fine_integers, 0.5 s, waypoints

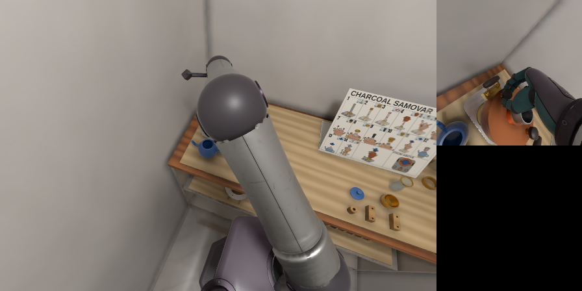R 569 409 255, -1 0 -100, 92 40 -1, 19, tips 15 30 124, 24 64 125, 7 64 125, -9 40 61, -21 40 56. Base. Camera 5 180 858, 48 18 -86, 35 -94 0
56860,40932,25455,-17226,-26169,126,1906,1503,2962,12404,2374,6378,12535,652,6359,12508,-949,4002,6144,-2066,3951,5556,0,0,0

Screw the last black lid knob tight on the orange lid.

56743,40965,25478,-26348,-17258,31,452,1733,5003,11739,2175,5331,12221,610,5320,12101,-992,4050,5730,-2060,3994,5260,-1,-26,2
